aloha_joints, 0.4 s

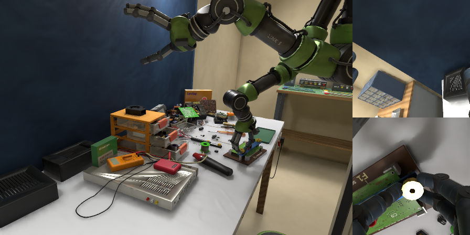R joints -44 15 48 -5 -102 -5, 341 19 58, 2 0 -100, 63 77 1, 14, tips 0 -17 144, 12 15 146, -12 14 145. L joints 35 -6 124 32 -75 7, 562 444 495, 93 35 -9, 12 -54 -83, 126, tips 0 75 145, 12 -74 147, -12 -74 147. Torso joints 833. Base. Camera 170 945 475, 45 -84 -30, -87 -49 3
[0.606, -0.104, 2.158, 0.562, -1.307, 0.117, 1.00, 0.000, 0.075, 0.145, 0.012, -0.074, 0.147, -0.012, -0.074, 0.147, -0.775, 0.260, 0.835, -0.082, -1.774, -0.094, 0.11, 0.000, -0.017, 0.144, 0.012, 0.015, 0.146, -0.012, 0.014, 0.145, 0.833, 0.000, 0.000, 0.000]

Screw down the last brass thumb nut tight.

[0.607, -0.104, 2.157, 0.564, -1.306, 0.116, 1.00, 0.000, 0.075, 0.145, 0.012, -0.074, 0.147, -0.012, -0.074, 0.147, -0.609, 0.185, 0.941, 0.488, -1.629, 0.718, 0.00, 0.000, -0.002, 0.138, 0.012, 0.005, 0.142, -0.012, 0.005, 0.142, 0.833, 0.000, 0.000, 0.000]
